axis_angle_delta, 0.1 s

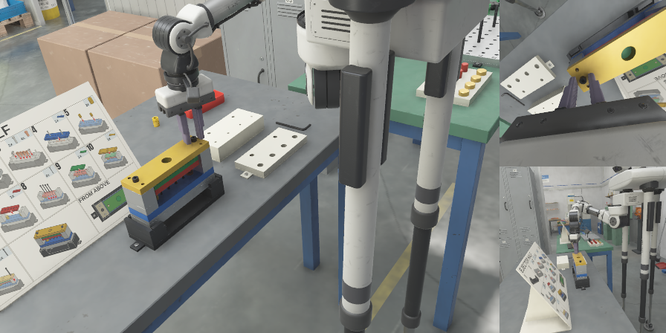R 554 71 160, 0 0 -100, 32 95 0, 21. Base. Camera -157 702 698, 55 -62 -56, -79 -61 -10

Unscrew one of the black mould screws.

rotation: 0.00 0.00 -1.00 31.5; gripper: 0.0
base: 0.0 0.0 0.0
